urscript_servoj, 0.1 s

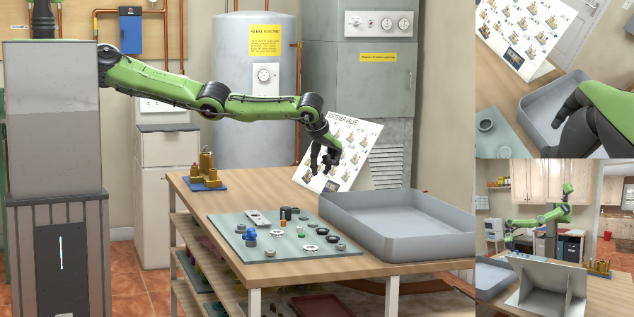R joints 131 123 29 -84 -58, -197 -750 988, 13 11 -99, 31 -95 -6, 16, tips 15 25 124, 15 69 125, 6 44 74, -10 40 66. Torso joints 748. Base. Camera -2011 178 1401, 92 -34 -18, -35 -94 0
servoj([2.2810, 2.1438, 0.5052, -1.4576, -1.0149])
rq_move(212)
set_thumb([0.015, 0.025, 0.124])
set_index([0.015, 0.069, 0.125])
set_middle([0.006, 0.044, 0.074])
set_ring([-0.010, 0.040, 0.066])
set_torso([0.748])
set_base([0.000, 0.000, 0.0000])

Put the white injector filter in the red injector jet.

servoj([2.3831, 2.2099, 0.6131, -1.4824, -1.1629])
rq_move(211)
set_torso([0.743])
set_base([0.000, 0.000, -0.0001])
